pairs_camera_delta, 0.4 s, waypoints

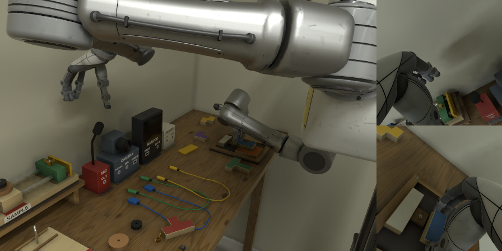R 211 59 1349, -6 92 39, 49 -31 81, 54, tips 13 14 134, 26 84 136, 7 84 135, -11 46 60. L -267 -72 864, -6 92 39, 91 21 -37, 104, tips 9 10 133, 25 -112 135, 6 -113 135, -11 -113 131. Base. Camera 621, 6 -92 -40

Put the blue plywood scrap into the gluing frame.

R: position x=+0 y=+10 z=+3 grip=-15 thumb thumb_x=+0 thumb_y=+22 thumb_z=-3 index index_x=-1 index_y=-10 index_z=-1 middle middle_x=+0 middle_y=-10 middle_z=-2 ring ring_x=+0 ring_y=-1 ring_z=+1 | L: position x=+0 y=+0 z=+0 rotation rx=+0.0 ry=+0.0 rz=+0.0 | base forward=+0 left=+0 turn_left=+0.0
